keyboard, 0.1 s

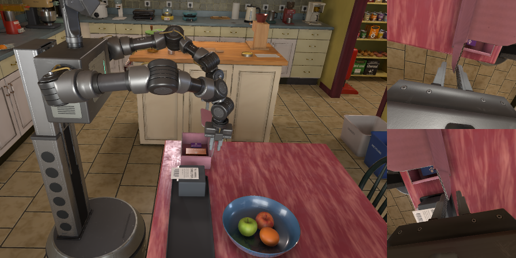R 112 677 1071, -7 98 19, 100 7 1, 23. L 109 677 1393, -6 98 -19, -100 -6 -1, 24. Base. Camera 832, 1 48 88, 100 -3 0

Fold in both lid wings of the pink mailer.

-
